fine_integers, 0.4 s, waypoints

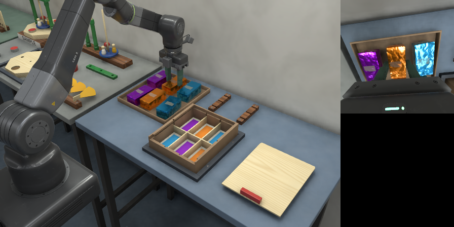R 687 6 47, 0 1 -100, -6 -100 -1, 49. Base. Camera -235 -764 768, 61 53 -59, 63 -77 -4
68719,551,4667,-31344,1004,-41,4926,0,0,0

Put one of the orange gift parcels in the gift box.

68703,589,5676,-31341,1007,-25,4642,9,-12,-1
